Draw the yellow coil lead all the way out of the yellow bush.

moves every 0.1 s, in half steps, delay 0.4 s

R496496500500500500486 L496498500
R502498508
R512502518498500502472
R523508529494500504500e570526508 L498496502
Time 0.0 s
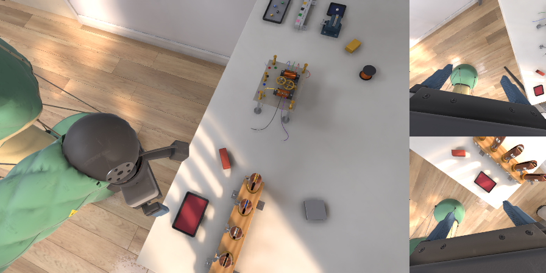C568 R461631277500600500544500410110e357578204 L455617424500600500544500410110e369583515

R531510537494500504500e584534512
R533512541494500504500
R533510543494500504486
R531508543492500502500e581514530 L494496502
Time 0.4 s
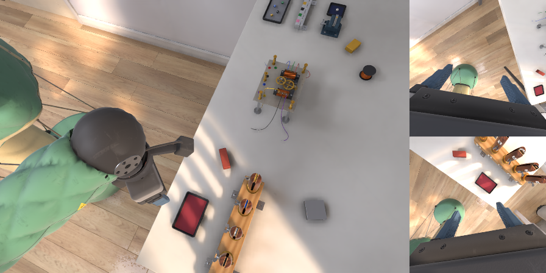C568 R463632280498600499544500410082e360579205 L455617424500600500544500410110e369583514

R531508541494500502500e569492538
R531512539494500504500e553444557
R533510543494500504486e548404581
R537512549492498504500e558412589
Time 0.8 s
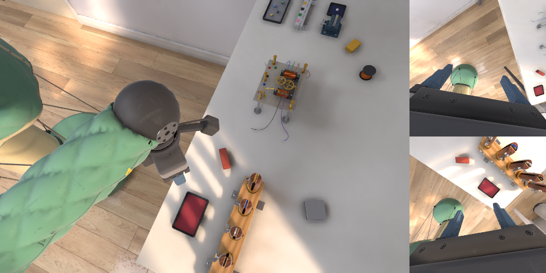C568 R472635288495600494544497410068e376582209 L455617424500600500544500410110e369582514

R543512553492500504486e572440590
R549518559492500506500e582456594
R553520561492500506500
R558520567490500506486
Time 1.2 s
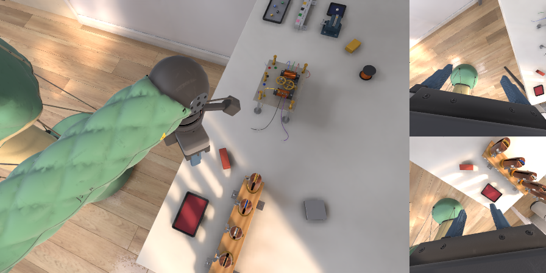C568 R479638297491599489544493410054e386571220 L455617424500600500544500410110e369582515

R558520571490500506500
R558520575490498506486
R560522575488498506500
R562522573488500506500e591518620
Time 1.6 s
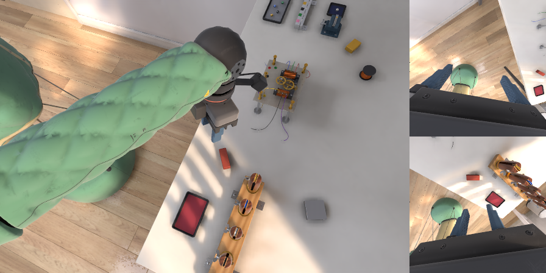C568 R492643310486597482544490411030e401560239 L455617424500600500544500410110e369582514

R562524575488500506500e593544608
R562526573490500506500e594568596
R562526571490500508500e586566604
R560526571488500508500
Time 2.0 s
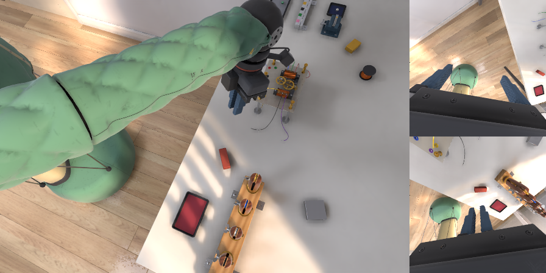C568 R505649326480594473546485413012e419556263 L455617424500600500544500410110e369582514

R556524571488498506500e571560622
R550522565490498504500e564572603
R539518547492500504500e552570581
R527512529e539560559
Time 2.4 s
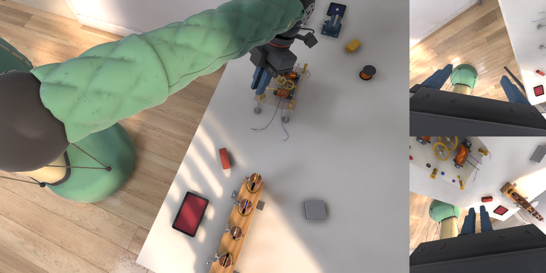C568 R520655342473590466547481414012e436566283 L455617424500600500544500410110e369582514

R512504514498500500500e525544535
R502498504e517530526
R496496502e513520522
R496498500
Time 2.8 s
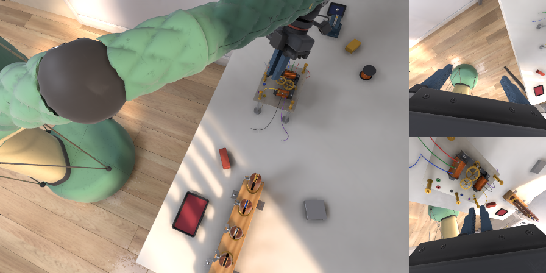C568 R531661354469586459548477415012e447576302 L455617424500600500544500410110e368582514

hold
R498498500
hold
R496496500
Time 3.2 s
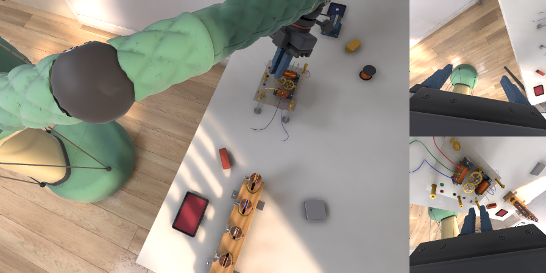C568 R532661355469586459548477416012e449580304 L455617424500600500544500410110e368582514

hold
hold
hold
hold
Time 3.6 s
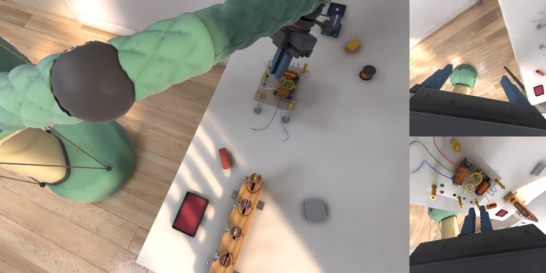C568 R532662355469586459548477416012e449580304 L455617424500600500544500410110e369582514

R494494502
R494492502
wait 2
R496498500
R492506494
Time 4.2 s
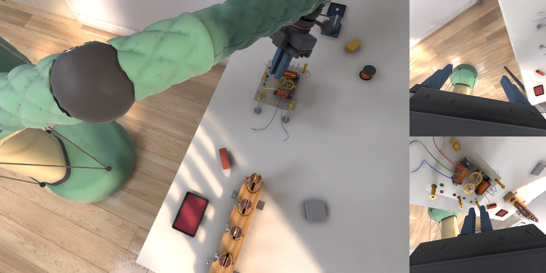C568 R532662355469586459548477416012e449580303 L455617424500600500544500410110e369582514

R490516490
R486524484
R484530482
R484532480
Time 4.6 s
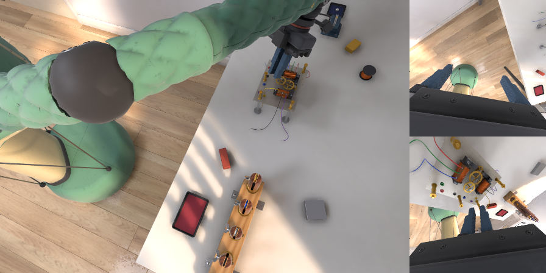C568 R531662355469586459548477416012e449579303 L455617424500600500544500410110e369582514

R486532482
R486528486
R488522490500498500500
R492510494
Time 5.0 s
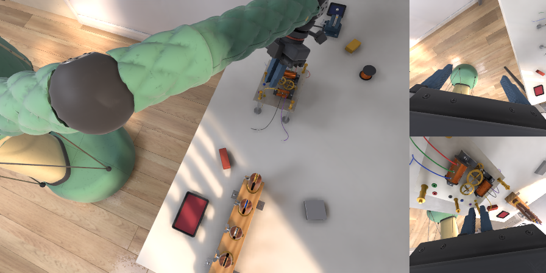C568 R529668352470586459548477416012e449581299 L455617424500600500544500410110e369582514

R496502496
hold
R496496500500500500497
hold
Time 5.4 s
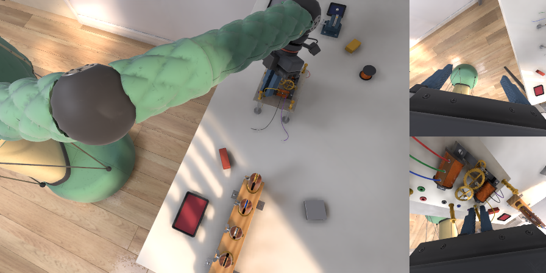C568 R527674349470586459549477416012e449583296 L455617424500600500544500410110e368582514

hold
hold
R498496500500500500497
hold
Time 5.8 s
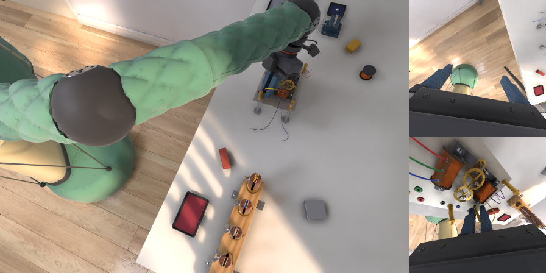C568 R526675348470586459549477416012e449583296 L455617424500600500544500410110e368582514

R498492500
R496478502
R496464504
R496456506500500498496
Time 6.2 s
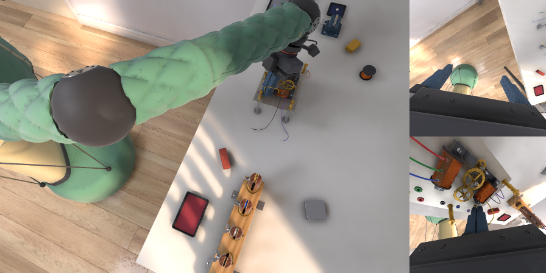C568 R526675348469586459549477416001e449583296 L455617424500600500544500410110e369582514

R498454506
R498464504
R496480502498500500517
R496490500
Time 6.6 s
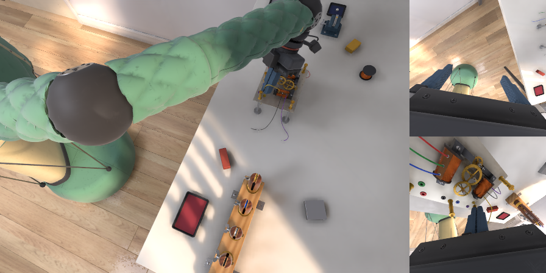C568 R526670349470586459549477416000e448581295 L455617424500600500544500410110e368582514

hold
hold
R496498500
R498514498
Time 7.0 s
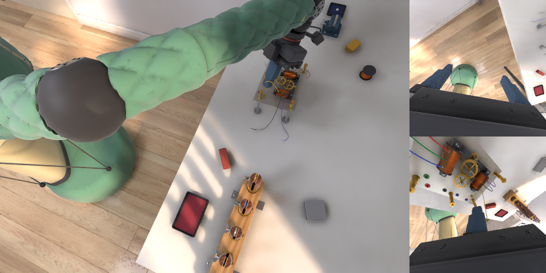C568 R526665349470586458549476416006e447579296 L455617424500600500544500410110e368582514

R502530494
R500540494
R498536496500500500497
R494524500
R492510502
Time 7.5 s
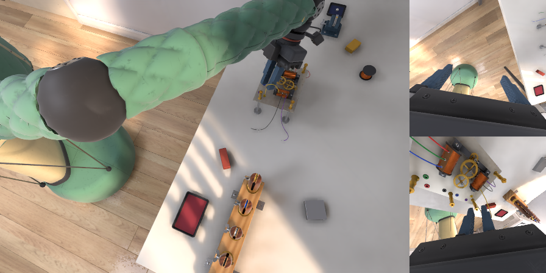C568 R527666349470586458549476416017e447579296 L455617424500600500544500410110e369582514

R494500502500500500496
hold
R498496500
hold
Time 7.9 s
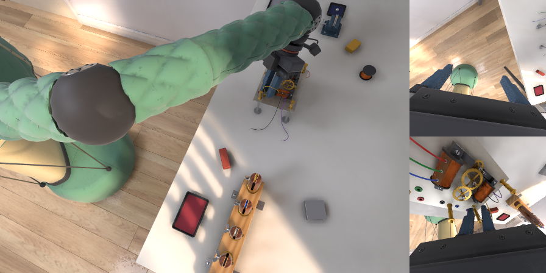C568 R527674348470586458549476416017e449582296 L455617424500600500544500410110e369582514

hold
hold
R496496500500502500497
hold
R498496500
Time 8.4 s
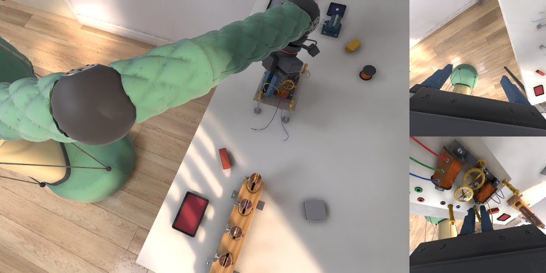C568 R526675348470586458549476416013e449583296 L455617424500600500544500410110e369582514

R498494500500500500496
hold
R496496500500500498497
hold
hold
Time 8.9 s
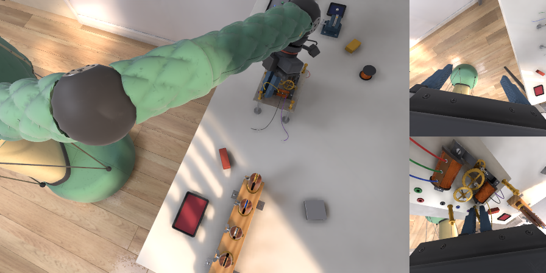C568 R527675348469585458549476416006e449583296 L455617424500600500544500410110e368582514

R498490502
R498482502
R498470502502492502500
R498456502504480504500
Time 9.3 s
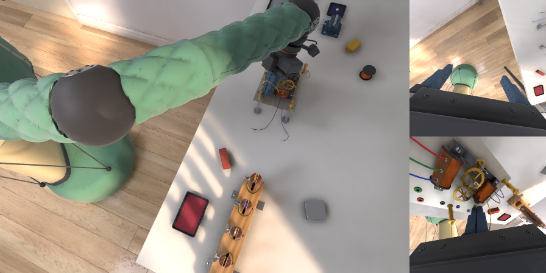C568 R526675348470586458548476416001e449583296 L455617424500600500544500410110e368582514

R498446502504472506500
R498444502504466508500
R500452496504464510500
R504460488502464510500
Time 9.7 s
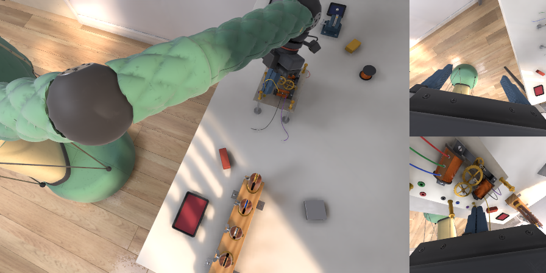C568 R527671349471586458553478418001e448581295 L455617424500600500544500410110e369582514

R505472478502464510500
R503488468504464508500
R497502462504464508500
R491508464502462510500
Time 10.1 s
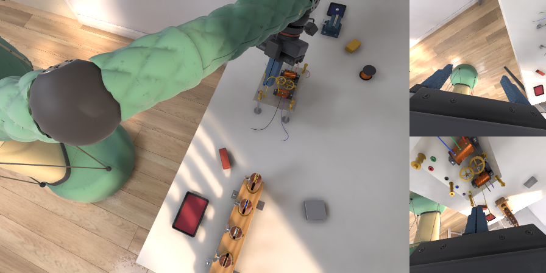C568 R527660348476586454573484433001e446577294 L455617424500600500544500410110e368582514

R483516472502464510500
R475526477502464510500
R474530483502464510500
R474530491502464510500
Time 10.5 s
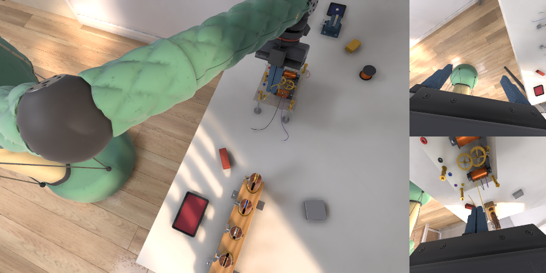C568 R528660341484586451589492456001e444576288 L455617424500600500544500410110e369582514

R478522497500466508500
R484512500500468508500
R490504500500474506500
R496500500500488504500
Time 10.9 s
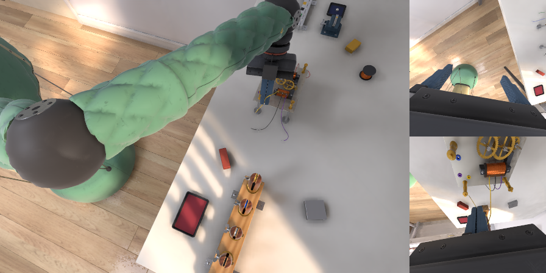C568 R523666336491586449598500482001e442578280 L455617424500600500544500410110e368582514

hold
hold
R496496500
R496494500500500498514
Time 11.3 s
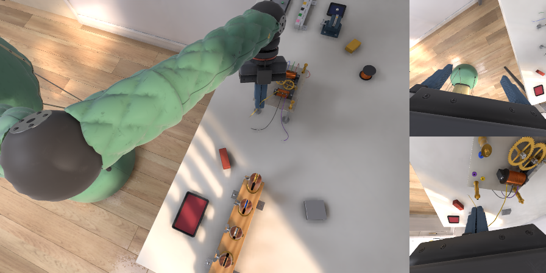C568 R521669336498586448600505503001e441578276 L455617424500600500544500410110e369582514

hold
R496496500500500500500
hold
R498494504
R498490510
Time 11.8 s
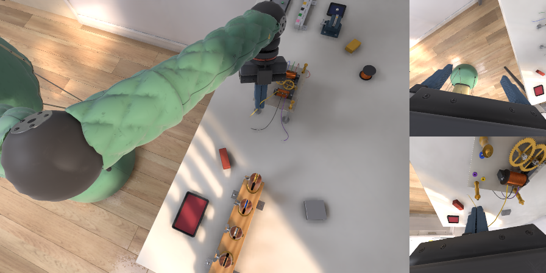C568 R521669336497586448600505504002e441578276 L455617424500600500544500410110e369582514

R499482522
R501474536
R503466548e519504550
R501458556
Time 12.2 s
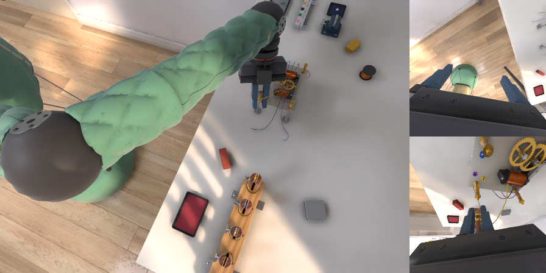C568 R521669336497586448600505504014e441578276 L455617424500600500544500410110e369582514

R499452556
R497446550
R495440542
R495434536
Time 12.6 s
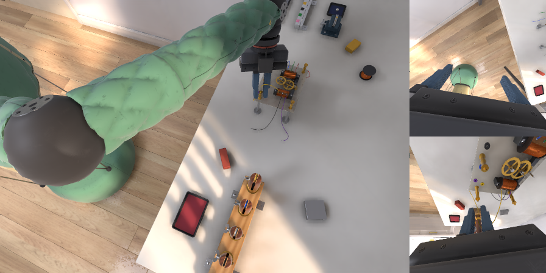C568 R522665343497586448600505504014e442577281 L455617424500600500544500410110e368582514

R495442526500500500540
R494460516500500500540
R496478506500500500540
hold
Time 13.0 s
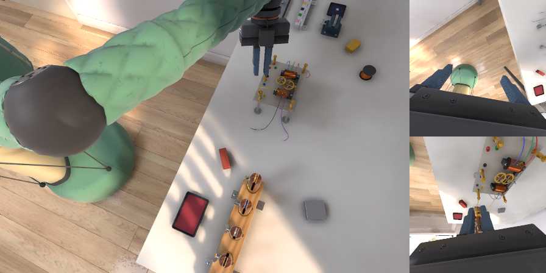C568 R522654354497586448600505504014e442572289 L455617424500600500544500410110e369582514

hold
hold
hold
hold
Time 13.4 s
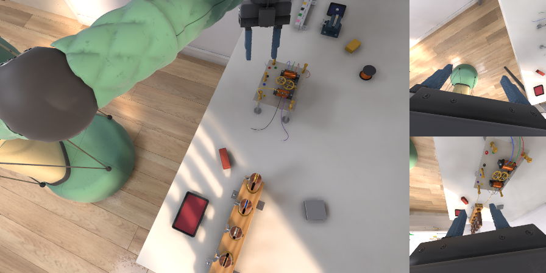C568 R522645358497586449600505504058e441569292 L455617424500600500544500410110e369582514

hold
hold
hold
hold
R498496498
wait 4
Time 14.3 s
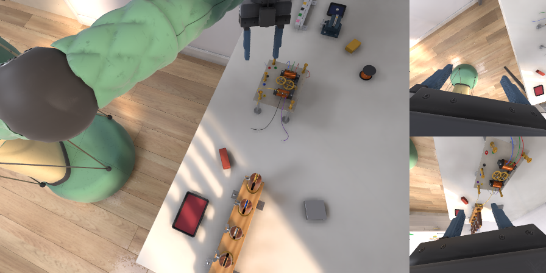C568 R522646358497586449600505504060e441569292 L455617424500600500544500410110e369582514

hold
hold
hold
hold
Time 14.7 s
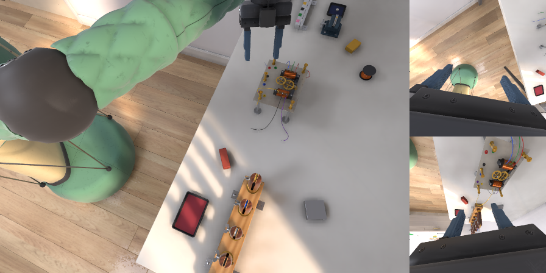C568 R522646358497586449600505504060e441569292 L455617424500600500544500410110e369582514

hold
hold
hold
hold
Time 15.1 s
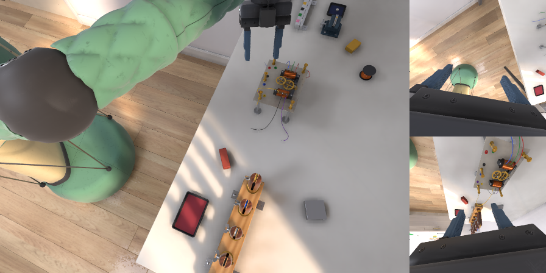C568 R522646358497586449600505504060e441569292 L455617424500600500544500410110e369582514

done
